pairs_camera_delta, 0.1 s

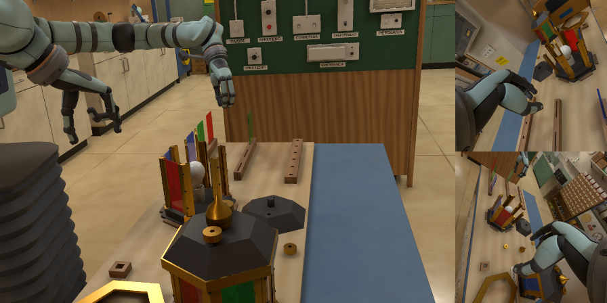R -213 -32 707, 8 93 35, 82 -26 51, 40, tips 13 3 104, 13 75 105, 5 37 62. L -12 -127 1141, 6 96 29, -45 -23 86, 19, tips 13 -24 105, 18 -56 106, 3 -55 106. Base. Camera 491, -8 -93 -35

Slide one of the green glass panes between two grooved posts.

R: position x=+0 y=+0 z=+0 grip=+1 thumb thumb_x=+0 thumb_y=+0 thumb_z=+1 index index_x=+0 index_y=+0 index_z=+0 middle middle_x=+0 middle_y=+0 middle_z=+0 | L: position x=+13 y=-4 z=+29 rotation rx=-1.3 ry=-8.2 rz=-2.0 grip=-1 thumb thumb_x=+0 thumb_y=+0 thumb_z=+0 index index_x=+0 index_y=+0 index_z=+0 middle middle_x=+0 middle_y=+0 middle_z=+0
